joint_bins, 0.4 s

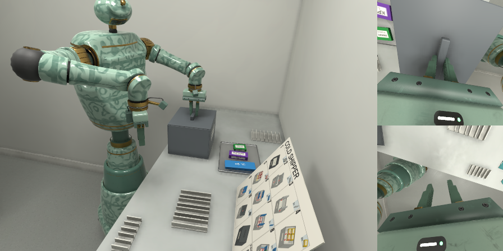R joints 117 65 -123 115 121 -90 33, 399 -329 1091, 0 0 -100, 66 -75 0, 36. L joints 68 22 -69 99 115 -130 39, 435 76 1050, 0 0 -100, -98 -20 0, 18. Torso joints 440. Base. Camera 848 -916 1498, -37 82 -44, 91 41 2

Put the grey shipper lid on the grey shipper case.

128 128 128 128 128 128 128 83 130 128 127 128 130 128 129 87 128 128 128 128
